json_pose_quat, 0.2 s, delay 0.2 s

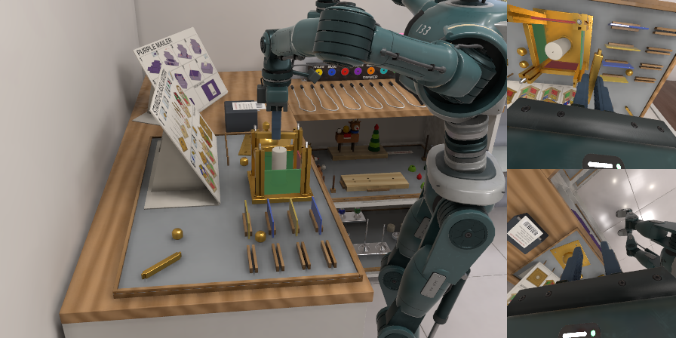R 382 -326 285, 0 0 -100, -100 1 0, 32. L 426 183 212, 0 0 -100, -22 97 0, 11. Base. Camera 206 1215 665, 23 -86 -46, -97 -25 -1
{"right": {"position": [0.382, -0.326, 0.285], "rotation": [0.001, -0.705, 0.709, 0.001], "gripper": 0.032}, "left": {"position": [0.426, 0.183, 0.212], "rotation": [0.001, -0.112, 0.994, 0.001], "gripper": 0.011}, "base": [0.000, 0.000, 0.000]}

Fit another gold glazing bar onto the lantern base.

{"right": {"rotation": [0.002, -0.705, 0.709, 0.001]}, "left": {"position": [0.415, 0.150, 0.190], "rotation": [-0.001, -0.172, 0.985, 0.000], "gripper": 0.000}}
